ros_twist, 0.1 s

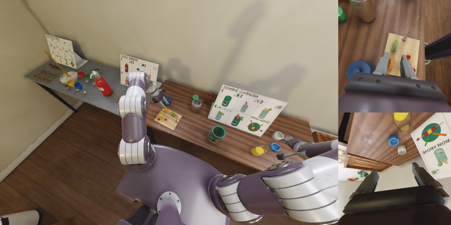R 416 -527 253, 51 -42 -75, 63 77 -1, 93. L 492 259 117, -6 -64 -77, -100 8 1, 34. Base. Camera 8 27 856, 49 21 -85, 38 -92 0

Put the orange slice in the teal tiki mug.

right_twist: {linear: {x: 0.000, y: 0.000, z: 0.000}, angular: {x: 0.00, y: 0.00, z: 0.00}}
right_gripper: {position: 0.093}
left_twist: {linear: {x: -0.003, y: -0.003, z: -0.005}, angular: {x: 0.00, y: 0.00, z: 0.00}}
left_gripper: {position: 0.034}
cmd_vel: {linear: {x: 0.000, y: 0.000}, angular: {z: 0.00}}
